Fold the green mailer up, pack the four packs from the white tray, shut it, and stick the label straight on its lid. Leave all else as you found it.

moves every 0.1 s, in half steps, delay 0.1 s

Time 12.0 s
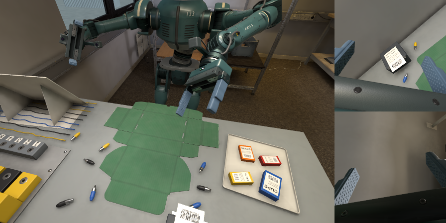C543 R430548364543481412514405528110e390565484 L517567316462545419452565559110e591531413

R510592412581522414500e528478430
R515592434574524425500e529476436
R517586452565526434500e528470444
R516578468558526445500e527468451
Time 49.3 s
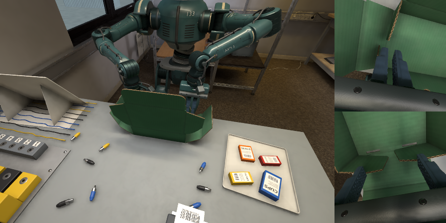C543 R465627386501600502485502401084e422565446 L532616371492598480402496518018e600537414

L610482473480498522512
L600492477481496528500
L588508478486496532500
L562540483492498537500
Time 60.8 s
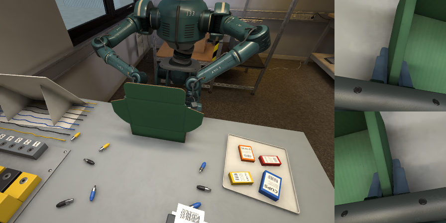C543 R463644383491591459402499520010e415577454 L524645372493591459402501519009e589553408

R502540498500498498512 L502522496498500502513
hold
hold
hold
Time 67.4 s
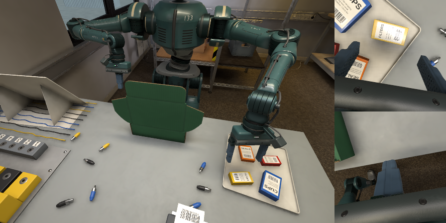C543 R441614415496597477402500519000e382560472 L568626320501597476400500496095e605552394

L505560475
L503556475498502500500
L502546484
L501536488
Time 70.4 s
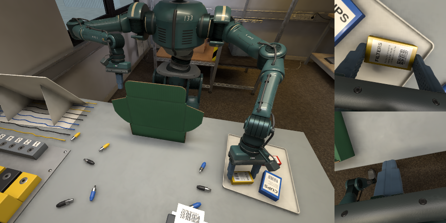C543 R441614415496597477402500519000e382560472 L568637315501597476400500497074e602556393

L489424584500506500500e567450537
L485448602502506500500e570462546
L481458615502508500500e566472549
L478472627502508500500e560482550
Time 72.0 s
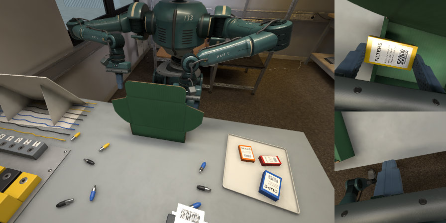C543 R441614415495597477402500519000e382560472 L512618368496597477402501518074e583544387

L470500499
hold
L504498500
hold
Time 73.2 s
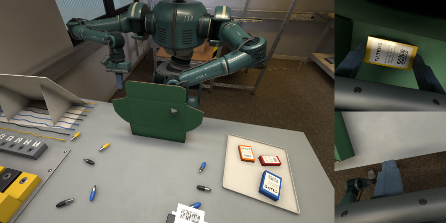C543 R441614415496597477402500519000e382560472 L504642367495597476402500519074e575557385

L500508500500500500510
hold
hold
hold
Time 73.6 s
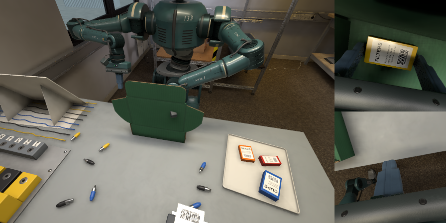C543 R441614415496597477402500519000e382560472 L504644367496597476402500519084e574558385

hold
hold
L502468504
L505434509
L512404513
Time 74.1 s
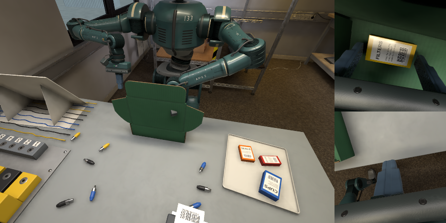C543 R441614415496597477402500519000e382560472 L505635369495597476402500519084e576554386

L522398516500500500478e535440508
L549414510e560444515
L575440508500498500500e577462521
L599464501e596482529
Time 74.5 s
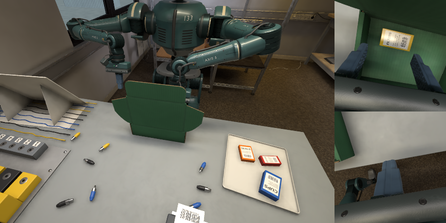C543 R441614415496597477402500519000e382560472 L514620371495597476402500519062e588544388

L610476498500498500500e607488540
L622488494e617498553
L628496492500498498500e616506563
L629504483500496498500e604514569
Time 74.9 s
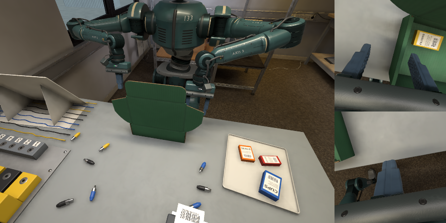C543 R441614415496597477402500519000e382560472 L542616369495597476402500517062e612543399

L622512476e591516570
L617520465
L611528453500498498500
L604538442500496498500
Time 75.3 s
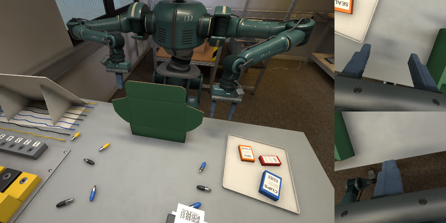C543 R441614415496597477402500519000e382560472 L563620363496597476401500516062e628548413

L597544433
L592550425
L584550428500498500500e498510496
L555534451
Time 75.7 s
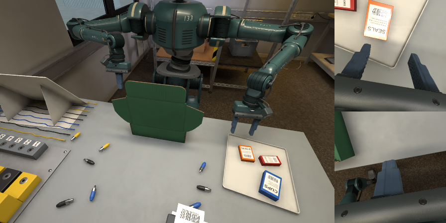C543 R441614415496597477402500519000e382560472 L582630349496597477401499515062e631552415

L520510482498498498500
hold
hold
hold
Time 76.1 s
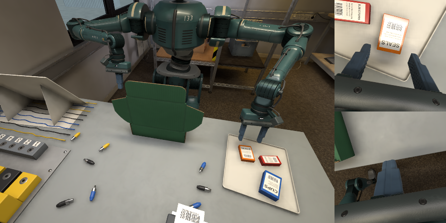C543 R441614415496597477402500519000e382560472 L585632347497597476401500514062e630552415

hold
L496524486500502500500
L497546474
L497548476
L498536486
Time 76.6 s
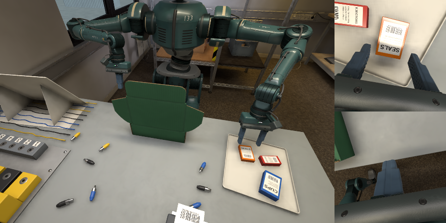C543 R441614415496597477402500519000e382560472 L585638343497597476401500515062e627554411

L499528492
L499528494
L500518496
hold
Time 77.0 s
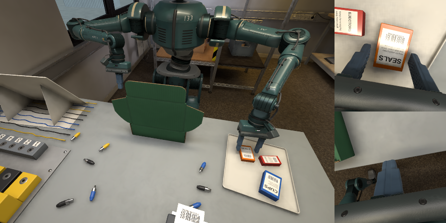C543 R441614415496597477402500519000e382560472 L584644342497597476401500515062e625556409

hold
L500500500500500500481
hold
hold
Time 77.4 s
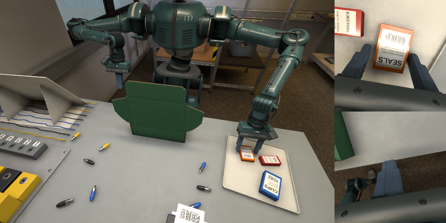C543 R441614415496597477402500519000e382560472 L584644342497597476401500515052e625556409

hold
hold
L500498500500500500492
hold
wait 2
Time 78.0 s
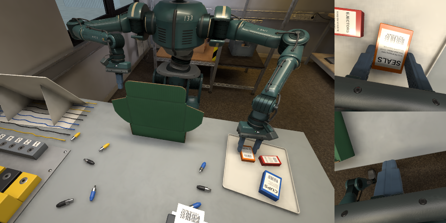C543 R441614415496597477402500519000e382560472 L584644342497597476401500515048e625556409

L497454510
L493408523
L474398541500502500500e526466531
L454420558
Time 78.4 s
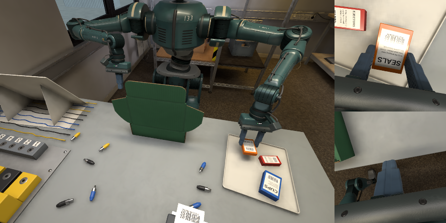C543 R441614415496597477402500519000e382560472 L582630346496597476401500515048e629551414

L437442568
L426452573500502500500
L412464576
L404476573502504502500e470480469
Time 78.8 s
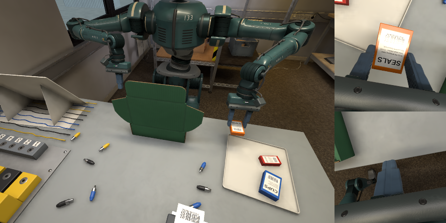C543 R441614415496597477402500519000e382560472 L567619360497597475401501516048e630548415

L395488568e454476453
L388492563e437478441
L384498556e422482432
L381504548502502500500e403486428
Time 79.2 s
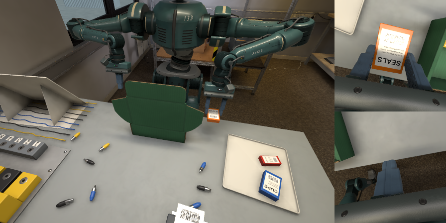C543 R441614415495597477402500519000e382560472 L545617373496597476402500517048e617544403

L378508544e394488432
L378510540500502502500e385496441
L376510540500502502500e378500450
L385508537e383506463
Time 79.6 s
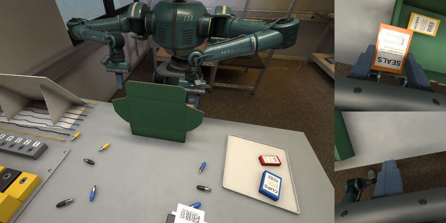C543 R441614415495597477402500519000e382560472 L519619382496597476402501519048e593542390

L427506526e423504481
L473502509
hold
hold
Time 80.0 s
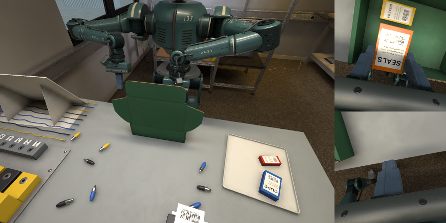C543 R441614415495597477402500519000e382560472 L509620385496597476402500519048e583543387

hold
hold
L500542500
L500584498
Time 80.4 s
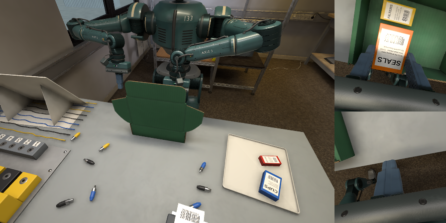C543 R441614415496597477402500519000e382560472 L509622385496597476402500519048e582545387

L500606496
L500598496e483556494
L500572500e486536498
L500542500e492520499
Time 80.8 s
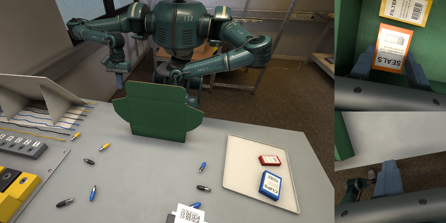C543 R441614415496597477402500519000e382560472 L510642384496597476402500519048e579556386

L500518500e498512500
L500506500500500500511
hold
L500502500
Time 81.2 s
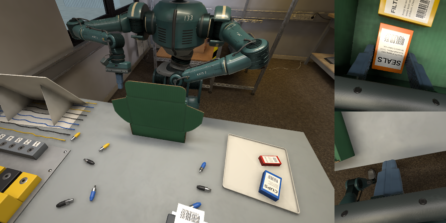C543 R441614415496597477402500519000e382560472 L509644384496597476402500519059e578557386

hold
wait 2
L502468504
L505432509
L512404513
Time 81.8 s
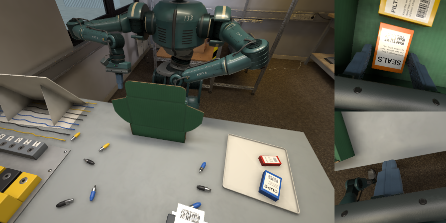C543 R441614415496597477402500519000e382560472 L510640385496597476402500519059e580554386

L521398510500500500537e535436510
L544412497500498500500e554444518
L568436482500496500500e580460527
L593462469502494500500e603480539
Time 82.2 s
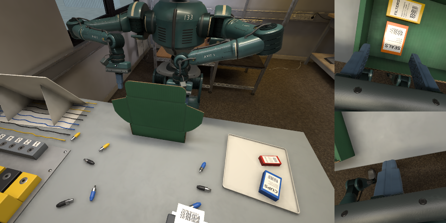C543 R441614415496597477402500519000e382560472 L518620385495597476402500518078e592543390

L606472460500494500500e608492548
L618486454500492498500e611502558
L621496448500492498500e604510565
L622502444500492498500e596518570
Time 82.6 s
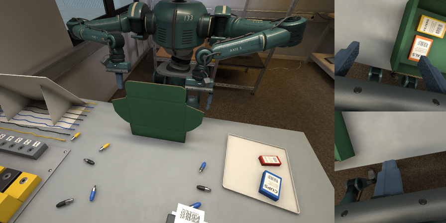C543 R441614415496597477402500519000e382560472 L539616377496597476401500513096e615543401

L624506440500492498500e582520569
L618514436498494498500e563522561
L615520433498494500500e550524555
L613526429500494500500e537522542
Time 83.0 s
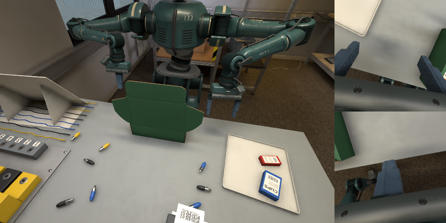C543 R441614415496597477402500519000e382560472 L563618365498597476400500509096e630547415

L612532425500494498500e521516526
L608536423500494498500e512512515
L606534424498494498500e505512506
L606534426498494498500e497514494
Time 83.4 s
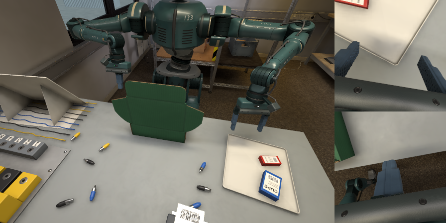C543 R441614415496597477402500519000e382560472 L586625350499597477400500505096e633551419

L603534428e490512485
L563522455500498500500e490504487
hold
L500498496
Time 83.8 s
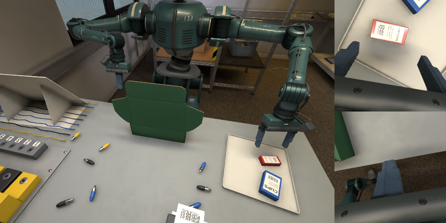C543 R441614415496597477402500519000e382560472 L604631338499597477400500502096e632552417

hold
hold
L498500500
hold
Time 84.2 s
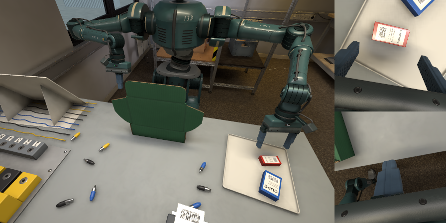C543 R441614415496597477402500519000e382560472 L603631338499597476400500502096e632552416

hold
L496500500
hold
hold
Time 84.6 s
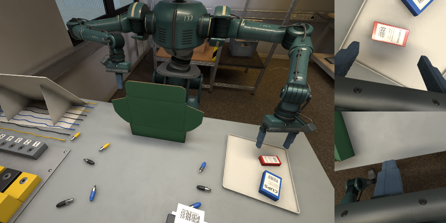C543 R441614415496597477402500519000e382560472 L603631338499597476400500502096e631552416

hold
L506524479500502500500
L507546459500504500500
L504548463
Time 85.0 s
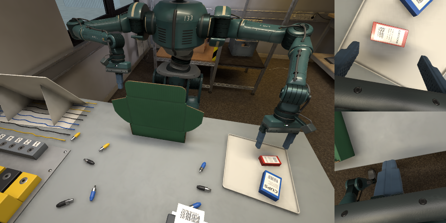C543 R441614415496597477402500519000e382560472 L603634336499597476400500503096e629553413

L502538480
L501530494
L501528494
L499516494
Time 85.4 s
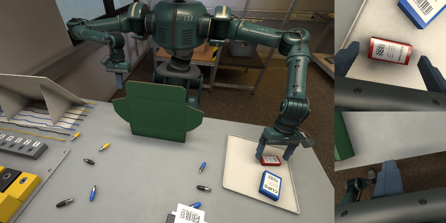C543 R441614415496597477402500519000e382560472 L604642332499597476400500504096e625556409

L498506498
hold
hold
hold
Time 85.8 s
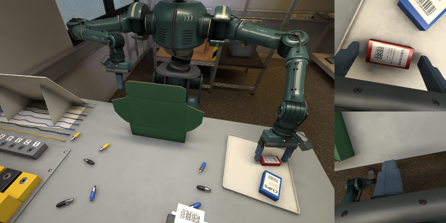C543 R441614415496597477402500519000e382560472 L604643331499597476400500504096e625557409

L502500500500500500467
hold
L500500500
hold
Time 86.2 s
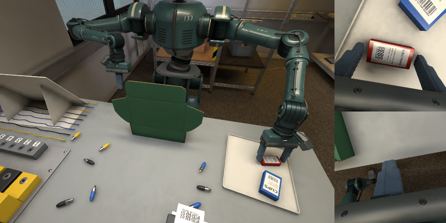C543 R441614415496597477402500519000e382560472 L604643331499597476400500504070e625557409

hold
hold
hold
hold
L500500500500500500492
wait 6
L502500500
hold
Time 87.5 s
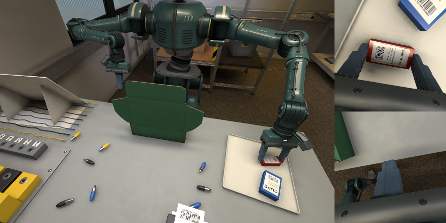C543 R441614415496597477402500519000e382560472 L604643331499597476400500504069e625557409

hold
hold
L497454510
L491410523
L468402540500502500500e530464537
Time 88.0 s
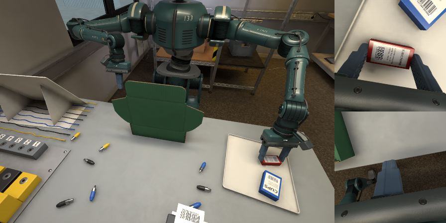C543 R441614415496597477402500519000e382560472 L604637332499597476400500504069e628554412

L446426554500504500500e524470532
L425448565500506500500
L416462572502506500500
L404472577502506500500
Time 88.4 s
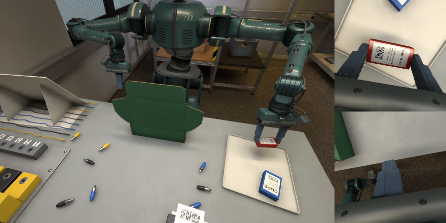C543 R441614415496597477402500519000e382560472 L592623343498597475400500507069e633549418

L396478580502506500500
L390484581500506502500
L388486579500506502500e475482471
L386490573502506500500e461476454
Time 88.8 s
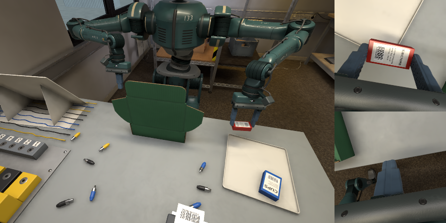C543 R441614415496597477402500519000e382560472 L570618360497597475401500510069e630547415

L387492565502506500500e447476444
L380496560502506502500e428478434
L377500554e413480429
L377502548502504502500e397484429
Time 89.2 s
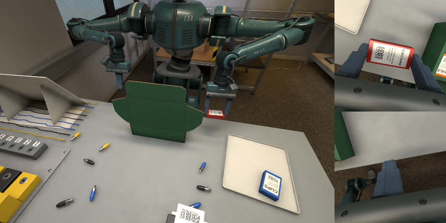C543 R441614415495597477402500519000e382560472 L543616374497597476401500514069e616543402

L374504546e388488434
L374506542500504500500e377494442
L374506542500504500500e372498452
L372504543e369500465
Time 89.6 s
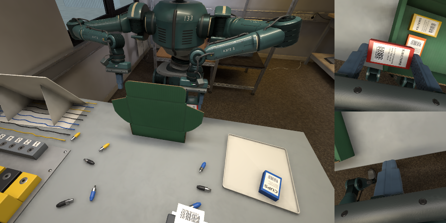C543 R441614415495597477402500519000e382560472 L520617382497597476401501516069e590541389

L374504542500504502500e371508476
L374504542e370510489
L382504540500504502500e379510500
L425504527e420506505
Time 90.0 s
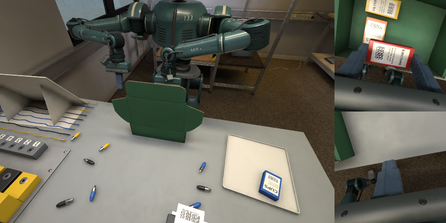C543 R441614415495597477402500519000e382560472 L494618390496597476402501518069e563542387

L471500509e470502503
hold
hold
hold
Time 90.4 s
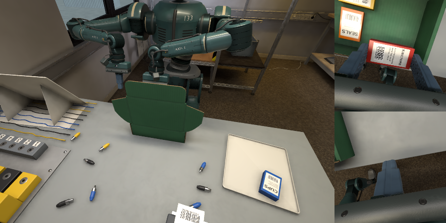C543 R441614415495597477402500519000e382560472 L487619393495597476402500519069e559543387

hold
L502542498
L500584496
L498608498502500500500
